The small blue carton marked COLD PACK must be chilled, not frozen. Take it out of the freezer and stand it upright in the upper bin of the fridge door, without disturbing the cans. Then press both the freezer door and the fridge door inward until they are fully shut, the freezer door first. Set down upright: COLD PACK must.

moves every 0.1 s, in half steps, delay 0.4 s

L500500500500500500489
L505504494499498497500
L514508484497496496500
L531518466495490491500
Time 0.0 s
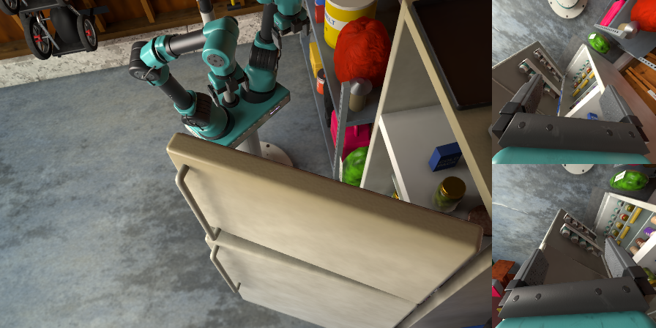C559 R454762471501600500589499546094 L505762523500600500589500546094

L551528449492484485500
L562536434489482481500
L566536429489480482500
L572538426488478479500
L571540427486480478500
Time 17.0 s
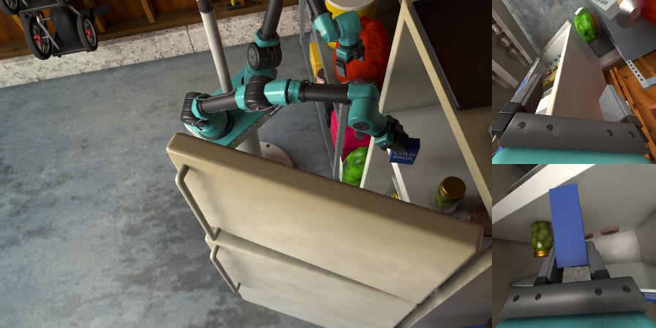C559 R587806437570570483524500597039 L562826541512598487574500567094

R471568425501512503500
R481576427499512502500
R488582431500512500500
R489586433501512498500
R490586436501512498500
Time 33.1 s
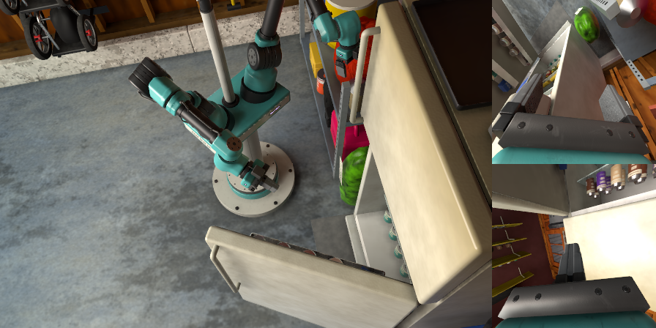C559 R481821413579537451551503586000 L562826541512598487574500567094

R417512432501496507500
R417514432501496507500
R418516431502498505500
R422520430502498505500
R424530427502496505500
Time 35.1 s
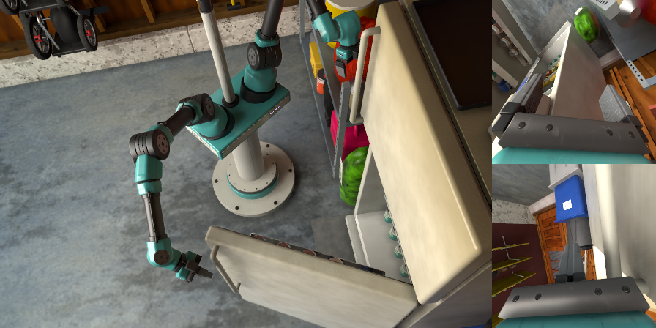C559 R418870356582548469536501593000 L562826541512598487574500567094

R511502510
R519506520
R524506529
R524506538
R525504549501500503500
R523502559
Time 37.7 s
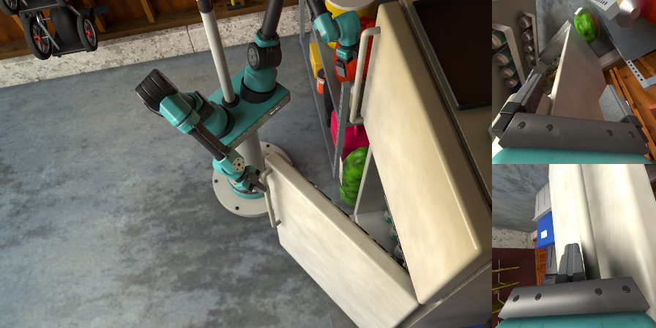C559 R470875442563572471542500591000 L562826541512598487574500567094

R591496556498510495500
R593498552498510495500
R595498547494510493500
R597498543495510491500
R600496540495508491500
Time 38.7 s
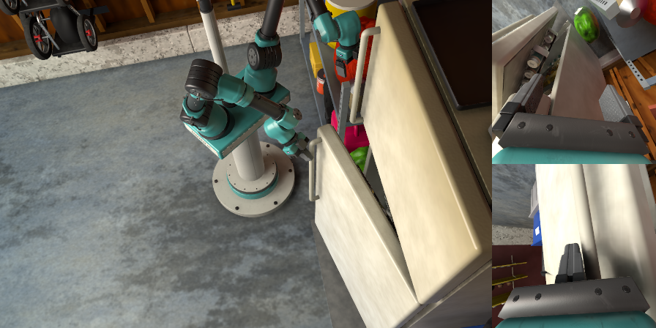C559 R519875472561567457558500582000 L562826541512598487574500567094

R562500518496504494500
R562500518495504496500
R550500515497504496500
R538500513497502496500
R530500512497502496500
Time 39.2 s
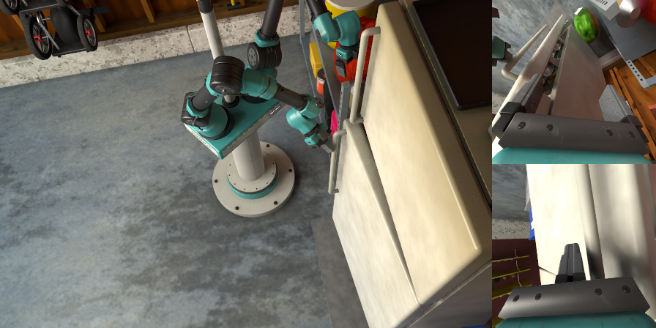C559 R541875479561561450563500577000 L562826541512598487574500567094

R523500508
hold
R504500502
hold
L500500500
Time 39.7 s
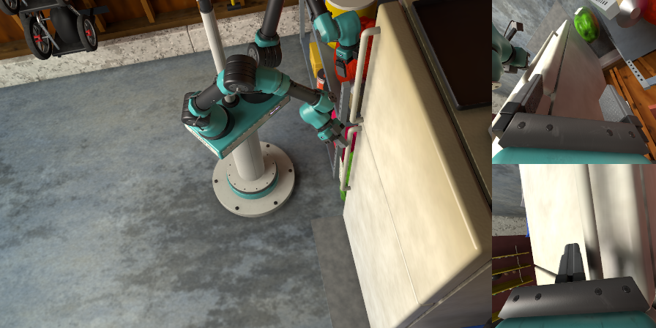C559 R554875483562558446566500575000 L562826541512598487574500567094

R502500501500500500540
R495498497500500500540
R483496494499498502540
R467490491499498502540
R448486484500500500540
R431484472500500500540
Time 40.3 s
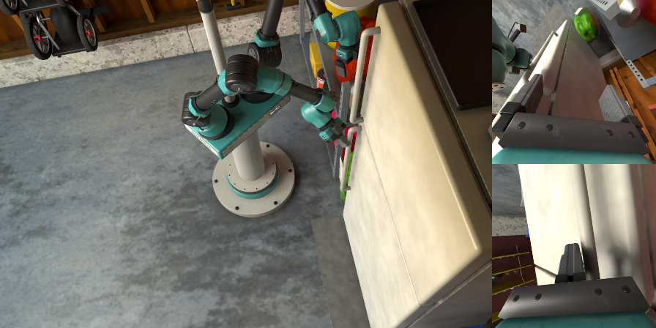C559 R554875483561557446567499575002 L562826541512598487574500567094

R423484471500500500540 L500500500
R421484470500500500540
R421484470500500500540
R429486471500500500533
R439488476
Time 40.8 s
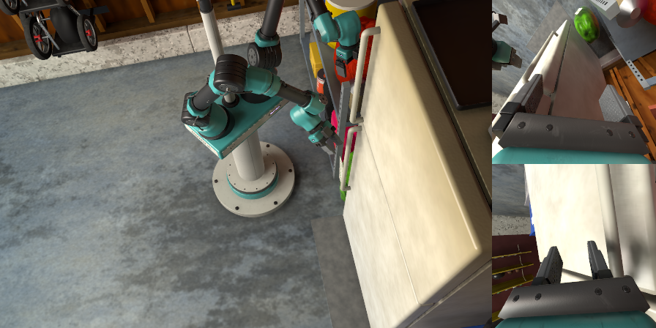C559 R541872478562558446566500575048 L562826541512598487574500567094

R457490482
R474494490
R489498495
hold
R500500500
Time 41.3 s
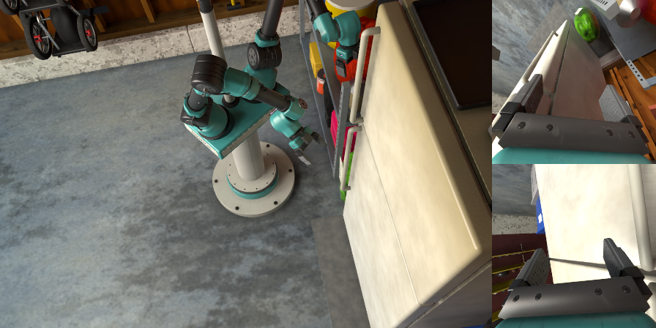C559 R523868471562557446566499575093 L562826542512598487574500567094

hold
hold
hold
hold
hold
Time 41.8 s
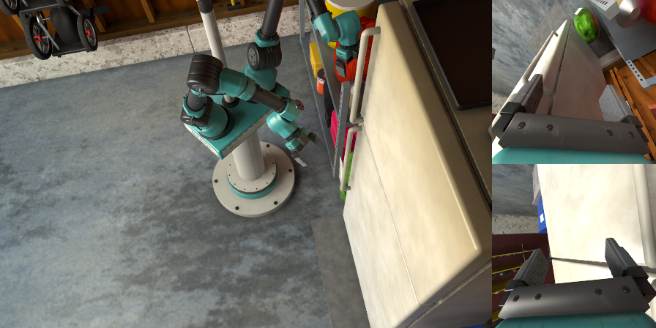C559 R520867470562557446566500575094 L562826542512598487574500567094

hold
hold
hold
hold
hold
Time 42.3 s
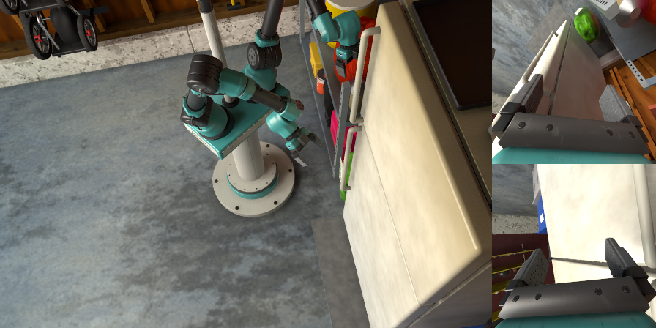C559 R520867470562557446566500575094 L562826542512598487574500567094

done
